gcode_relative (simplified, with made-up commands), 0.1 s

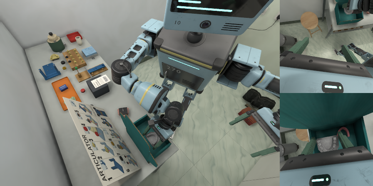R 539 29 103, 52 -22 -83, -38 -92 0, 73. L 404 336 283, 36 -35 -86, -70 -71 0, 110. Base. Camera 753 93 781, -51 -31 -80, -53 85 1

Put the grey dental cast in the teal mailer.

T1 G91 G1 X0.3 Y0.1 Z-0.8 A0.2 B0.0 C-0.1 S63.2
